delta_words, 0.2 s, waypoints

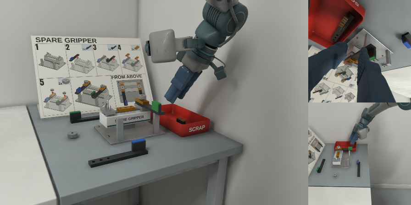R 54 162 664, -42 86 30, -57 1 -82, 26. Base. Camera 280, 1 26 96, 100 -3 0

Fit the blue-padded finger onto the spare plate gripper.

R left 66 up 18 near 97 tipnear 1 ccw 55 B500500500
